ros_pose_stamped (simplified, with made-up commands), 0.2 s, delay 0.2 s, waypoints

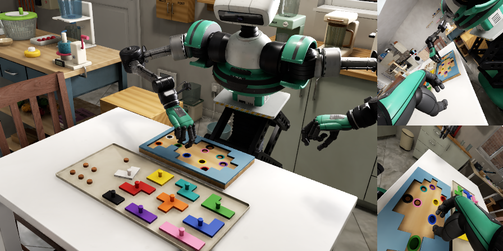R 414 -62 69, 0 0 -100, 25 97 0, 25, tips 15 27 124, 23 67 126, 6 67 125, -9 40 66, -21 39 60. L 322 365 164, 6 -28 -96, -18 94 -28, 26, tips 15 -26 124, 23 -67 125, 6 -67 125, -10 -40 67, -21 -39 60. Base. Camera 1394 571 737, -75 -47 -46, -55 84 3
right_pose: {position: {x: 0.4137, y: -0.0618, z: 0.0689}, orientation: {x: -0.128, y: -0.992, z: -0.001, w: 0.000}}
right_gripper: {position: 0.0255}
right_thumb: {thumb_x: 0.0147, thumb_y: 0.0267, thumb_z: 0.1244}
right_index: {index_x: 0.0235, index_y: 0.0668, index_z: 0.1258}
right_middle: {middle_x: 0.0062, middle_y: 0.0674, middle_z: 0.1253}
right_ring: {ring_x: -0.0094, ring_y: 0.0404, ring_z: 0.0656}
right_little: {little_x: -0.0214, little_y: 0.0392, little_z: 0.0596}
left_pose: {position: {x: 0.3219, y: 0.3653, z: 0.1638}, orientation: {x: -0.093, y: 0.985, z: -0.143, w: 0.016}}
left_gripper: {position: 0.0257}
left_thumb: {thumb_x: 0.0152, thumb_y: -0.0265, thumb_z: 0.1240}
left_index: {index_x: 0.0234, index_y: -0.0670, index_z: 0.1252}
left_middle: {middle_x: 0.0058, middle_y: -0.0674, middle_z: 0.1249}
left_ring: {ring_x: -0.0097, ring_y: -0.0401, ring_z: 0.0666}
left_little: {little_x: -0.0209, little_y: -0.0387, little_z: 0.0598}
base: {forward: 0.0000, left: 0.0000, turn_left: 0.000}

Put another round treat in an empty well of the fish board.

right_pose: {position: {x: 0.4938, y: -0.1240, z: 0.0741}, orientation: {x: -0.183, y: -0.983, z: -0.002, w: 0.002}}
right_gripper: {position: 0.0256}
right_thumb: {thumb_x: 0.0148, thumb_y: 0.0266, thumb_z: 0.1244}
right_index: {index_x: 0.0235, index_y: 0.0669, index_z: 0.1258}
right_middle: {middle_x: 0.0062, middle_y: 0.0677, middle_z: 0.1253}
right_little: {little_x: -0.0216, little_y: 0.0392, little_z: 0.0597}
left_pose: {position: {x: 0.3220, y: 0.3653, z: 0.1640}, orientation: {x: -0.095, y: 0.985, z: -0.143, w: 0.017}}
left_gripper: {position: 0.0261}
left_thumb: {thumb_x: 0.0153, thumb_y: -0.0262, thumb_z: 0.1241}
left_index: {index_x: 0.0234, index_y: -0.0672, index_z: 0.1252}
left_middle: {middle_x: 0.0058, middle_y: -0.0676, middle_z: 0.1249}
left_ring: {ring_x: -0.0098, ring_y: -0.0401, ring_z: 0.0667}
left_little: {little_x: -0.0207, little_y: -0.0387, little_z: 0.0589}
base: {forward: -0.0002, left: -0.0003, turn_left: 0.000}
